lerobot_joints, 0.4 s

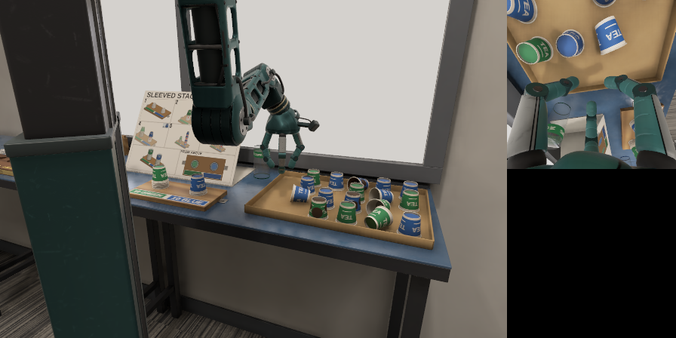R joints -54 2 108 -28 -82 -135, 328 256 86, 0 0 -100, -99 -11 0, 46, tips 0 -31 152, 27 16 152, -27 16 152. Torso joints 745. Base. Camera -27 -532 356, 31 90 -31, 94 -33 -1
{"j1.pos": -54.2, "j2.pos": 2.1, "j3.pos": 108.2, "j4.pos": -28.5, "j5.pos": -81.9, "j6.pos": -135.3, "grip.pos": 31, "thumb_x.pos": 0.0, "thumb_y.pos": -31.3, "thumb_z.pos": 152.4, "index_x.pos": 27.4, "index_y.pos": 15.8, "index_z.pos": 152.2, "middle_x.pos": -27.1, "middle_y.pos": 15.6, "middle_z.pos": 152.4, "t1.pos": 745.1, "forward.pos": 0.0, "left.pos": 0.0, "turn_left.pos": 0.0}

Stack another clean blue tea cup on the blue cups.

{"j1.pos": -44.2, "j2.pos": 6.7, "j3.pos": 100.3, "j4.pos": -28.7, "j5.pos": -78.6, "j6.pos": -134.9, "grip.pos": 31, "thumb_x.pos": 0.0, "thumb_y.pos": -30.5, "thumb_z.pos": 152.3, "index_x.pos": 27.9, "index_y.pos": 16.2, "index_z.pos": 152.2, "middle_x.pos": -26.9, "middle_y.pos": 15.7, "middle_z.pos": 152.3, "t1.pos": 745.1, "forward.pos": 0.2, "left.pos": 0.0, "turn_left.pos": 0.0}
